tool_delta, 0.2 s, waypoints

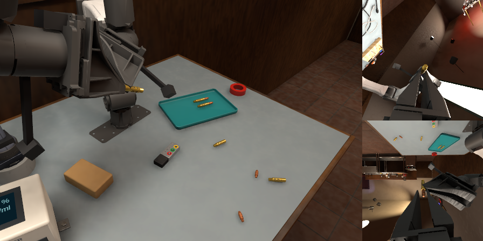R -92 222 356, 68 35 65, -73 19 66, 19. L -77 233 383, -1 -14 -99, 52 -85 11, 9. Camera 527, 3 62 78, 100 -5 0

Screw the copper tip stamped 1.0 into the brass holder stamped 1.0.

R499498499494500451500 L500500500500500500496
